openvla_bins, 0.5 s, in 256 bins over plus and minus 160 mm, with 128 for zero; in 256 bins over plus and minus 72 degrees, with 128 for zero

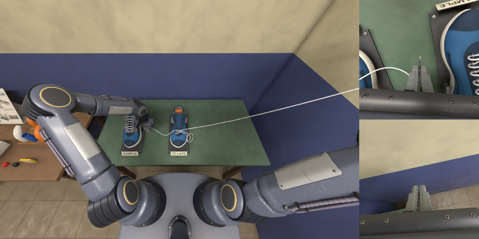R 600 -123 331, 64 52 57, -14 80 -58, 3. L -209 72 790, 0 59 81, -95 -24 18, 4. Base. Head 0 54. Camera 803, 0 -59 -81

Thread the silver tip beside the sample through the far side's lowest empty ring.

128 128 128 128 128 128 0 116 100 96 126 146 157 0 128 128 128 128 128
